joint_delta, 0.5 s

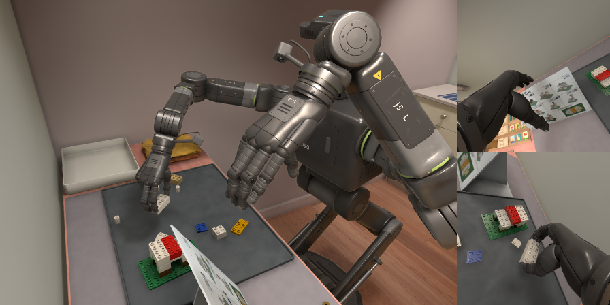R joints 105 44 -98 98 83 -51 21, 566 -131 116, 0 1 -100, 80 60 0, 58, tips 15 11 124, 24 84 125, 6 84 125, -10 43 56, -22 42 50. L joints 111 42 -51 90 71 -111 38, 525 258 397, 0 0 -100, -100 0 0, 96, tips 15 12 123, 21 -106 124, 4 -106 125, -13 -107 122, -28 -104 102. Torso joints 205. Base. Camera 782 545 656, -48 -73 -48, -84 54 2

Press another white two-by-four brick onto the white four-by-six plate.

R459418560413651480206485t502533493i499482498m499483496r500500500l500500500 B500500500
